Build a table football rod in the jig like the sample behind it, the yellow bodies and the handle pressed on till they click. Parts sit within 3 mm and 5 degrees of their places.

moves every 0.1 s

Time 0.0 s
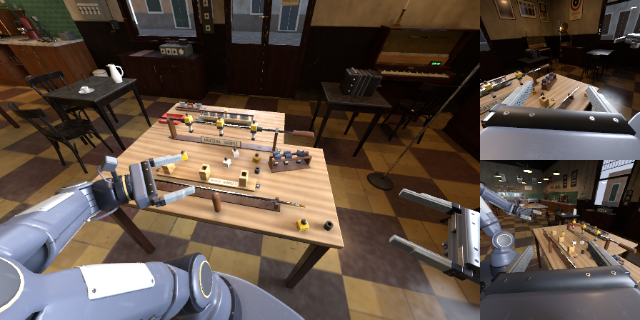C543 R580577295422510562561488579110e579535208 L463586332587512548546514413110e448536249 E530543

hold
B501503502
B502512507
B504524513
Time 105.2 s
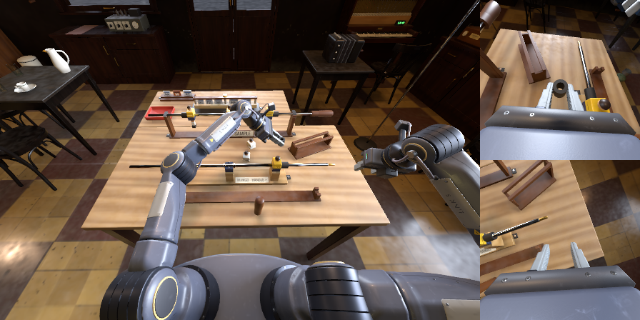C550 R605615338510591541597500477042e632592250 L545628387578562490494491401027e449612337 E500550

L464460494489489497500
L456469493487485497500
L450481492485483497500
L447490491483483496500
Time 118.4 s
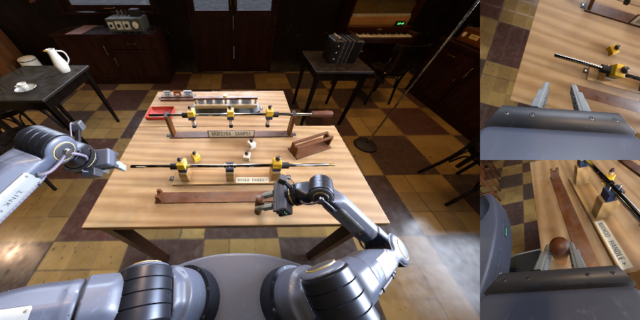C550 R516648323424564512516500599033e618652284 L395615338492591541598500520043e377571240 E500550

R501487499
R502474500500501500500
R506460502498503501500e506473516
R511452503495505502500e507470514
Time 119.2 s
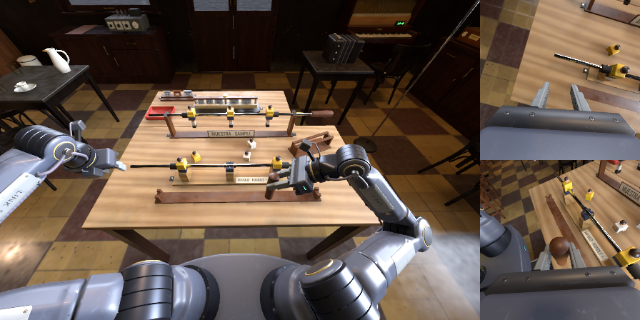C550 R525614327423562515531515594033e624630292 L395615338492591541598500520043e377571240 E500550

R532457512485516506500e511475488
R538465514482519507500
R542477516481521507500
R545485517480523508500
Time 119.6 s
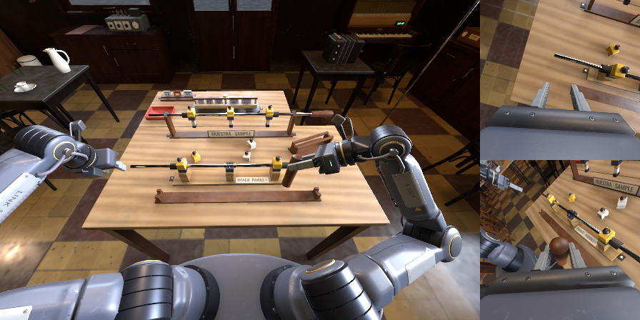C550 R542601333422559521552542574033e628620284 L395615338492591541598500520043e377571240 E500550

R546493517480523508500
R546497517479523508500
R546500518479523507500e507495477
R546500518479523507500
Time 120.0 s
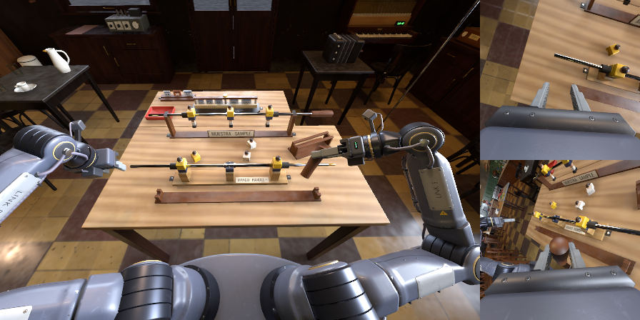C550 R561600341424558529565566538033e632617273 L395614338492591541598500520043e377570240 E500550

R545500517479523507500
R546499517479523507500
R546500517480523507500
R546500517480523508500
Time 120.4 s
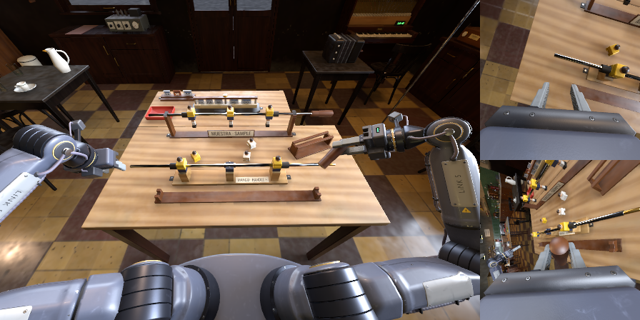C550 R580600349428560536562578493033e634611266 L395614338492591541598500520043e377570240 E500550

R546500517479523508500
R545501517479523507500e499482500
R546504517479523507500
R545508516480522507500
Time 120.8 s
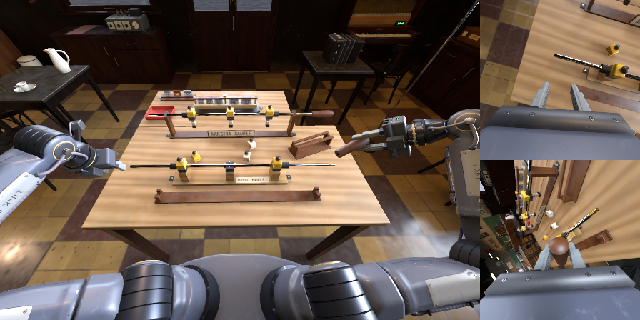C550 R600602356434563540543576451033e634604265 L395614338492591541598500520043e377571240 E500550

R545517516480522507500
R543526515481522507500
R536536513484518506500
R529544510487515504500
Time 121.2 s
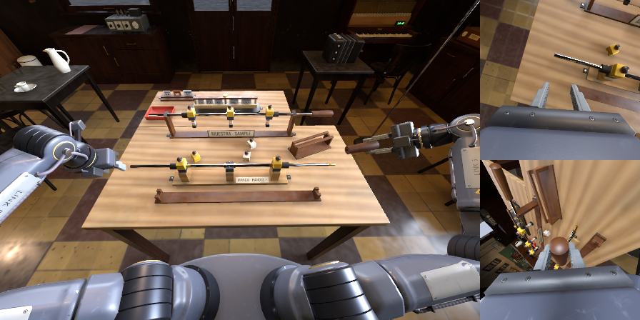C550 R617614363439568541518562424033e633602268 L395614338492591541598500520043e377571240 E500550

R522549507490512503500
R518552505492509503500
R516552505493508503500e501526504
R513548505493507502500
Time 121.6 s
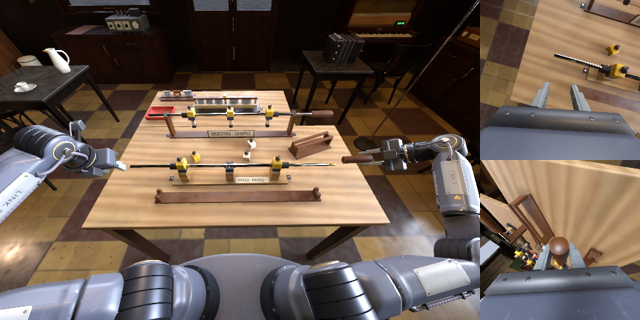C550 R624636365441570540505553415033e633611269 L395615338492591541598500520043e377571240 E500550

R503534502495505501500
R493517500
R492504499
R496500499500501500500
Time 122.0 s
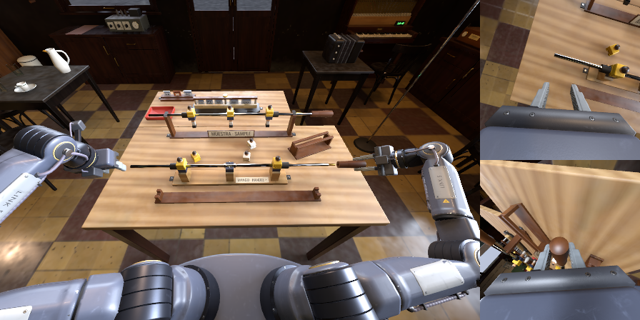C550 R623643366442571540502550413033e633615269 L395615338492591541598500520043e377571240 E500550

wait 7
R499498499
hold
hold
hold
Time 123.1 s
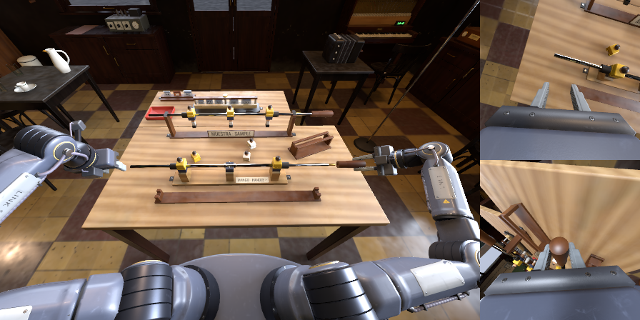C550 R623643366442571540501550413033e633615269 L395615338492591541598500520043e377571240 E500550

R493501500500497504500
R487503501500495507500
R485503501500496506500
R487500499
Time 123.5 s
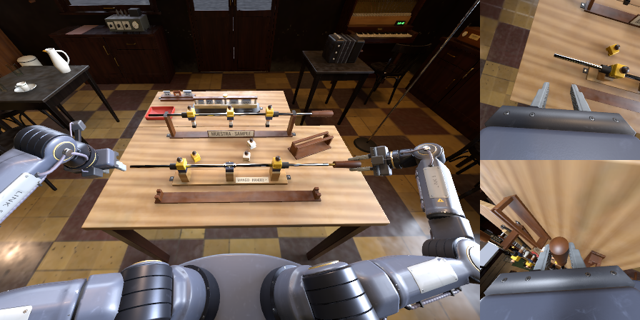C550 R618644366435567537502550413033e633618271 L395615338492591541598500520043e377571239 E500550

R491499498
hold
hold
hold
R493498499
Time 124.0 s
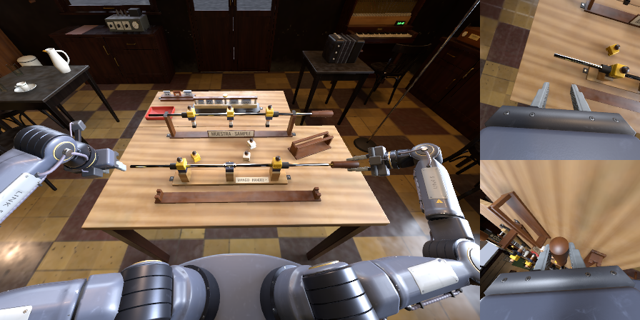C550 R617644366435567537502550413033e633618270 L395615338492591541598500520043e377571240 E500550

R487498499
R485499499
R487499499
R488500499
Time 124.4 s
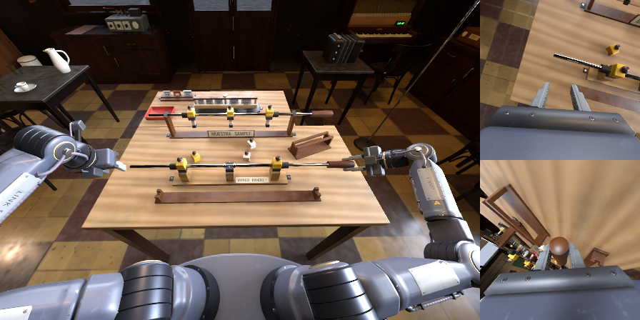C550 R611644366435567537501550413033e633618269 L395615338492591541598500520043e377571240 E500550

R488500499
R486501500
R484501500
R484500500
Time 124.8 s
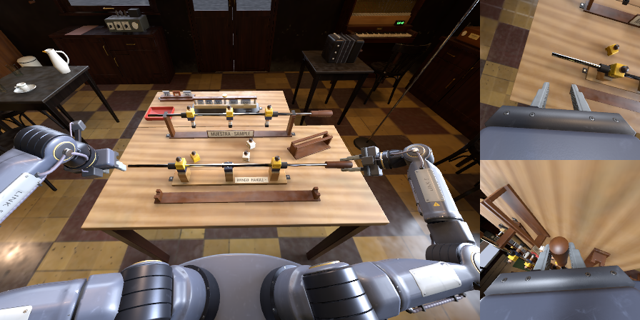C550 R610645366437567538500550413033e632618268 L395614338491591541598500520043e376571240 E500550

hold
hold
hold
hold
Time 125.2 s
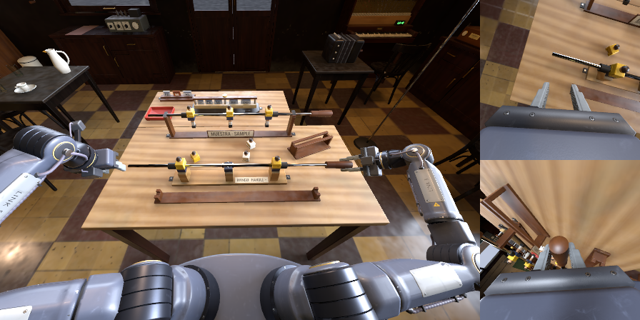C550 R609645366437568538500550413033e632618268 L395615338492591541598500520043e376571240 E500550

hold
R491498500
R496497500
R501497499
R504498499
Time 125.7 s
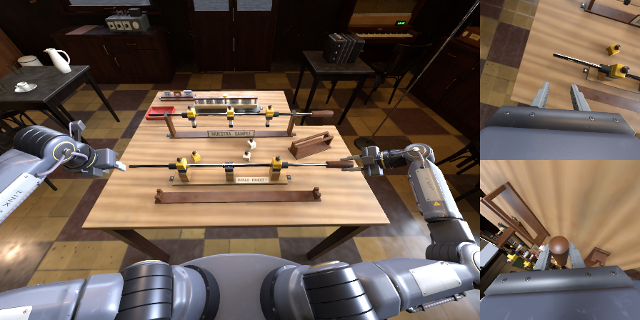C550 R610644366436567538501550413033e633618268 L395615338492591541598500520043e377571239 E500550

R504499499
R502498499
hold
hold
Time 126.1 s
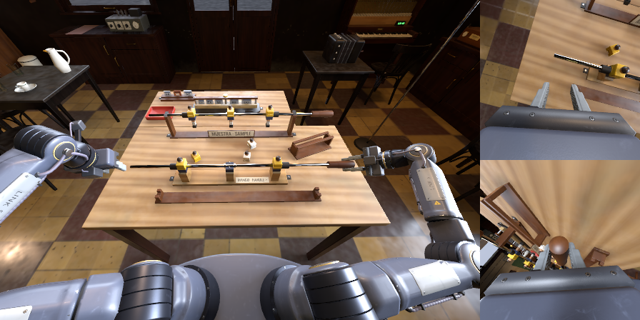C550 R611644366435567537501550413033e633618269 L395615338492591541598500520043e377571240 E500550

hold
hold
R499499499
R497499499
hold
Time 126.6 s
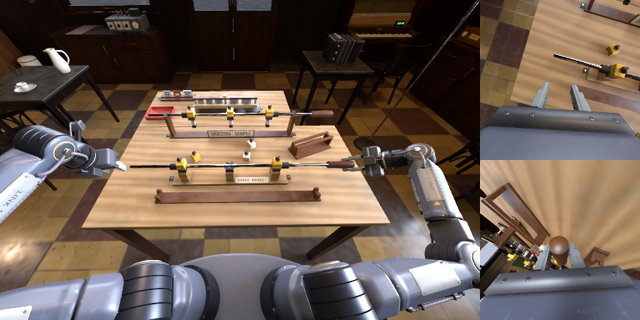C550 R611644366435567537501550413033e633618269 L395615338492591541598500520043e377571239 E500550

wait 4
R498499499
hold
hold
hold
R500498499
hold
hold
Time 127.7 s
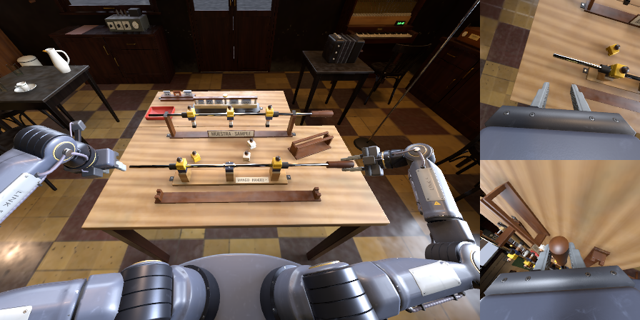C550 R611644366435567537501550413033e633618269 L395615338492591541598500520043e377571239 E500550

R500499499
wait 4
R501499499
hold
R501498499
hold
hold
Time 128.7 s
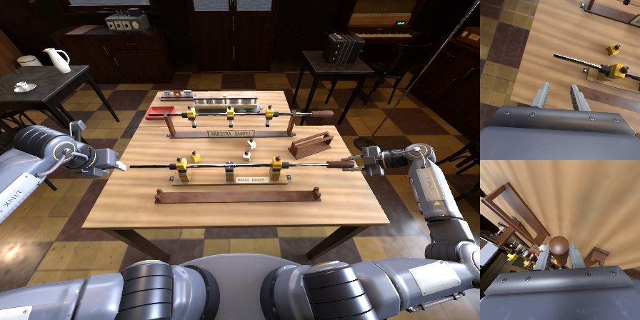C550 R611644366435567537501550413033e633618269 L395615338492591541598500520043e377571239 E500550

R500499499500500500516
hold
hold
hold
hold
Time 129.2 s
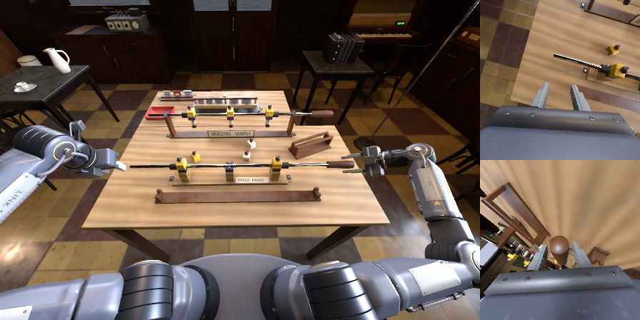C550 R611644366435567537501550413049e633618269 L395615338492591541598500520043e377571240 E500550

hold
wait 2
R504485495501499499500 L508493508500498500500
R508472491501498497500e501488499 L518487519500495500503
R506468485503493490500e502480495 L529491529500493500500
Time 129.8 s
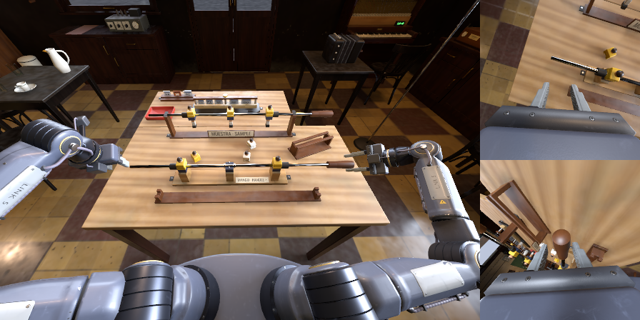C550 R613639365436568537504550414049e633615268 L399612342490591541597500523043e379567245 E500550

R501472481506486482500e501473491 L535501535500491500500
R496478478507482477500e501471489 L537507537501491500500e518480551
R493482478508481476500 L538510538501490500500e516487556
R492485478508480475500 L538510539501490500500e514495560
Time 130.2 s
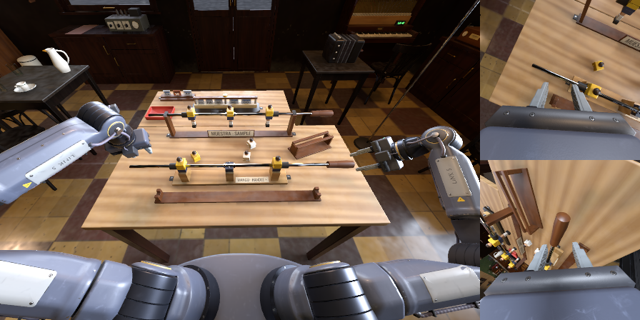C550 R612629357451581531538552423049e634604264 L414614357485591539594500535046e386558265 E500550

R493487479508480475500 L538513539500490500503e515507563
R493485480508481476500 L537512538500491500500e516512562
R493485480508481476500 L537512538501491500500e520516560
R493485480507481476500 L537513537501491500500
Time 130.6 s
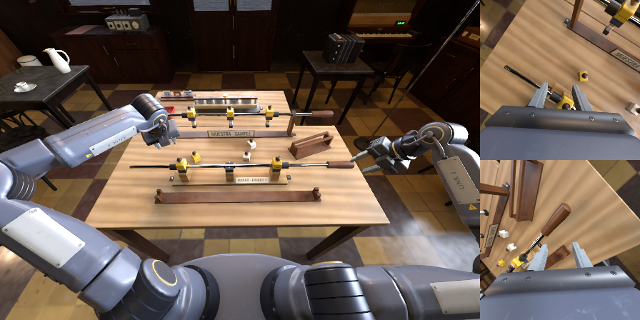C550 R609624348474592531574539445049e633595256 L429619374479591537588501548049e393562291 E500550

R493485480507481475500 L536518536500491499500
R493484481508481475500 L531529532500492499500
R493484482508481476500 L524540524501494500500
R494486484506484480500 L516547517501496500500
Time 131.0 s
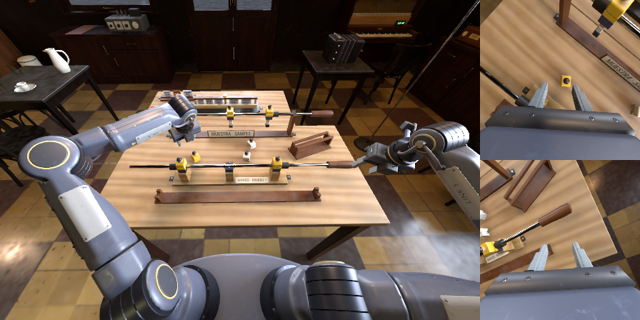C550 R606617341499593537595513472049e631587248 L442631387475591534581500558049e404570310 E500550

R495489488505488485500 L509549512501498500500e507528523
R497494494503494493500 L502541507e501524515
R498497497501498498500 L499529504e499517508
L498514501
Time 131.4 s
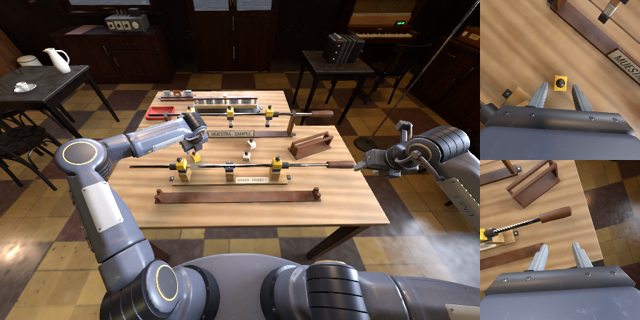C550 R605615338507590542599500483049e630586244 L445648392474591534580500560049e406580317 E500550

L499505500
L499499499
hold
hold
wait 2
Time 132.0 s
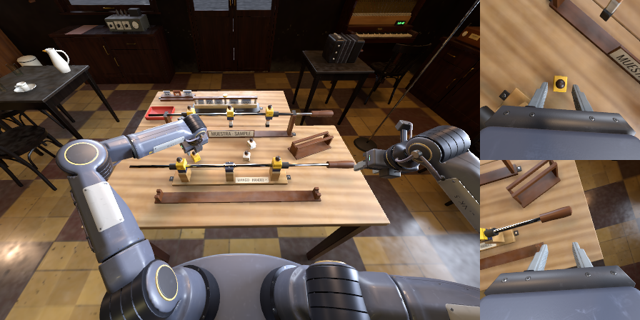C550 R605614338507591542599500483049e630586244 L445649392475591534580500560049e405580317 E500550

L498513502
L497526504500500500497
L496531505
L497523504
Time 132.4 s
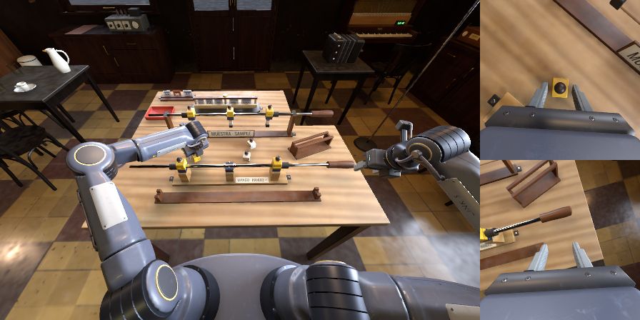C550 R605614338507591542599500483049e630586244 L444659394474591534580500560048e406585319 E500550

L498513501
hold
L499500499
L499499499500500500477
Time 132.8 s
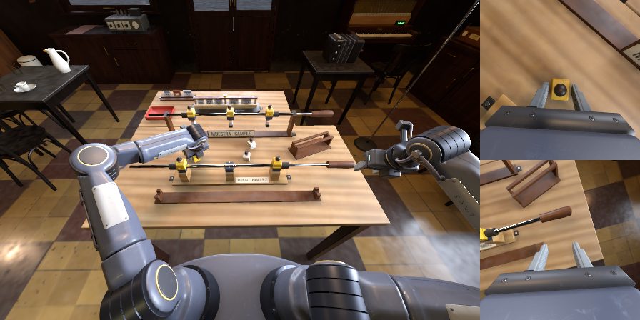C550 R605614337507591542599500483049e630586244 L443662394475591534580500560039e406587320 E500550

hold
hold
hold
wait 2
L501486499
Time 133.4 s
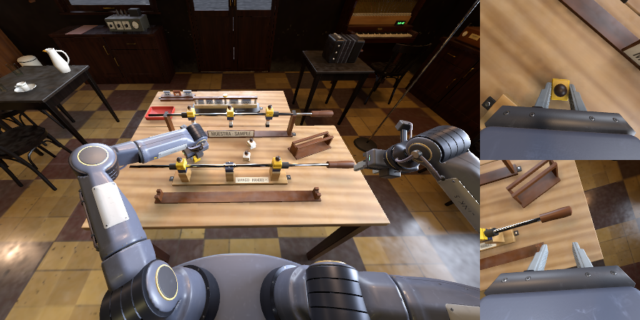C550 R605614337507591542599500483049e630586244 L443661394474591534580500560033e406587320 E500550

L502472498500501500500
L507458495500503500500e500482492
L512452490500505500500
L521452485500508500500
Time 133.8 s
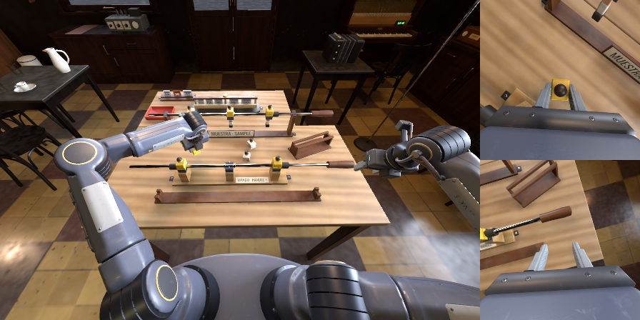C550 R605614337507591542599500483049e630586244 L447644391476591535583500555033e406579317 E500550

L529458480500512500500
L537467475500515500500
L541477471500517500500e505487496
L544482469500518500500e506491498
